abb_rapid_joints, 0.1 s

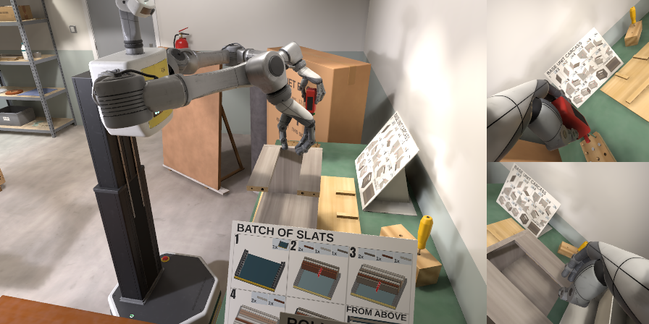R joints 81 76 -69 114 82 -70 49, 652 -289 1108, -17 0 -99, 97 17 -17, 20, tips 16 33 134, 25 69 135, 6 68 135, -11 69 132. L joints 50 76 -44 110 66 -63 36, 681 386 1039, 0 1 -100, -98 19 0, 35, tips 14 -25 134, 28 -76 136, 7 -77 136, -11 -65 130. Torso joints 854. Base. Camera 717 -1175 1509, -20 87 -45, 98 21 -3
T_ROB_R: MoveAbsJ [80.5,76.4,-68.9,113.6,81.7,-69.5,49.2], vmax, fine, tool0;
T_ROB_R: g_MoveTo 19.6;
T_ROB_R: Set_thumb [15.6,32.7,134.0];
T_ROB_R: Set_index [24.6,68.6,135.4];
T_ROB_R: Set_middle [6.4,68.4,134.8];
T_ROB_R: Set_ring [-11.3,69.4,131.6];
T_ROB_L: MoveAbsJ [49.9,76.0,-44.3,109.5,65.8,-62.9,36.1], vmax, fine, tool0;
T_ROB_L: g_MoveTo 35.2;
T_ROB_L: Set_thumb [14.4,-25.2,133.7];
T_ROB_L: Set_index [28.0,-76.4,135.8];
T_ROB_L: Set_middle [6.7,-76.6,135.8];
T_ROB_L: Set_ring [-11.3,-65.2,130.1];
Set_torso [853.8];
Set_base [0.0,0.0,0.0];

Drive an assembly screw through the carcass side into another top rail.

T_ROB_R: MoveAbsJ [79.8,76.3,-69.2,113.9,80.8,-68.9,49.5], vmax, fine, tool0;
T_ROB_R: g_MoveTo 19.4;
T_ROB_R: Set_thumb [15.3,32.5,134.1];
T_ROB_R: Set_index [24.6,68.7,135.5];
T_ROB_R: Set_ring [-11.4,69.5,131.5];
T_ROB_L: MoveAbsJ [45.3,80.4,-42.8,110.2,76.1,-55.5,19.4], vmax, fine, tool0;
T_ROB_L: g_MoveTo 20.6;
T_ROB_L: Set_thumb [14.4,-75.1,109.7];
T_ROB_L: Set_index [22.5,-46.4,124.7];
T_ROB_L: Set_middle [5.6,-55.9,127.6];
T_ROB_L: Set_ring [-11.2,-67.1,130.5];
Set_torso [861.8];
